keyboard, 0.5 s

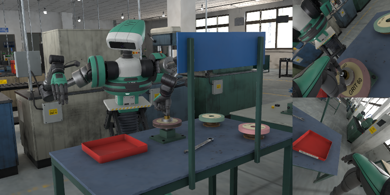R -414 244 1431, 1 100 0, 32 0 -95, 96, tips 15 -12 123, 21 106 124, 4 106 125, -13 107 122, -28 104 102. L 87 353 1471, 0 100 0, 29 0 -96, 6, tips 17 -30 107, 18 -59 108, 6 -43 70, -10 -40 62, -21 -39 55. Base. Camera 475, -1 17 99, 100 4 0

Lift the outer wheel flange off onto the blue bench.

L> d3 r1 s3 q61 x6 thumb 1 -4 -3 index 2 4 -3 middle 0 0 -5 ring 0 -1 -4 little -1 -1 -3
